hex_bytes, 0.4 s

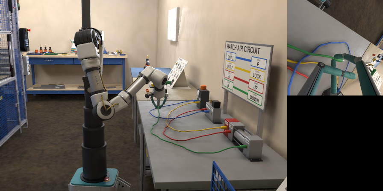R 103 484 1712, 3 77 64, 6 -64 76, 34, tips 0 53 154, 8 -2 200, -8 -2 200. Base. Camera 545, 0 23 97, 100 -1 0

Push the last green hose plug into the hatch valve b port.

5AB76877A8845BFAD6BED800800800800800800800800800800800800
